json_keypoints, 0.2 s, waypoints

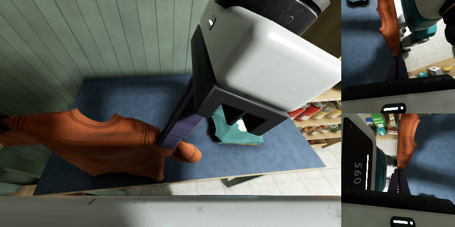R 231 2 292, -12 36 -93, 98 -9 -16, 3. L 256 284 292, -18 -33 -93, -98 9 17, 3. Base. Head 0 54. Camera 143 0 480, 58 0 -81, 0 -100 0
{"right": {"points": [245.5, -41.2, 403.6, 219.7, 2.7, 294.4, 242.3, 0.6, 290.6]}, "left": {"points": [278.4, 323.3, 403.4, 244.9, 285.0, 294.1, 267.6, 283.0, 290.3]}, "base": [0.0, 0.0, 0.000], "head": [-0.002, 0.950]}

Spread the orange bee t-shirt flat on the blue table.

{"right": {"points": [246.1, -40.8, 390.6, 220.3, 2.6, 281.2, 239.9, 0.8, 277.7]}, "left": {"points": [278.3, 323.4, 390.2, 245.5, 284.9, 280.9, 265.1, 283.2, 277.4]}, "base": [-0.1, 0.0, 0.000]}
